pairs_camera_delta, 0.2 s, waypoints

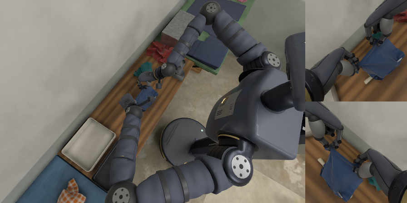R -57 -84 842, -17 50 85, -95 -32 0, 0, tips 16 44 122, 23 56 125, 6 55 124, -10 43 56, -22 42 51. L -118 9 800, 4 24 97, 58 79 -22, 0, tips 17 -45 122, 24 -57 126, 5 -53 124, -10 -43 56, -22 -42 51. Base. Camera 876, 7 -38 -92

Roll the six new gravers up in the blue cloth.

R: position x=-8 y=-6 z=+2 rotation rx=+0.2 ry=-0.3 rz=+0.2 thumb thumb_x=+1 thumb_y=+14 thumb_z=-6 index index_x=-1 index_y=-9 index_z=-3 middle middle_x=-1 middle_y=-7 middle_z=-3 ring ring_x=+0 ring_y=+0 ring_z=+0 little little_x=+0 little_y=+0 little_z=+0 | L: position x=-8 y=-6 z=+2 rotation rx=+0.7 ry=-0.2 rz=+0.1 grip=+1 thumb thumb_x=+1 thumb_y=-16 thumb_z=-7 index index_x=-2 index_y=+12 index_z=-4 middle middle_x=+0 middle_y=+8 middle_z=-5 ring ring_x=+0 ring_y=+0 ring_z=+0 little little_x=+1 little_y=+1 little_z=+1 | base forward=+0 left=+0 turn_left=+0.0
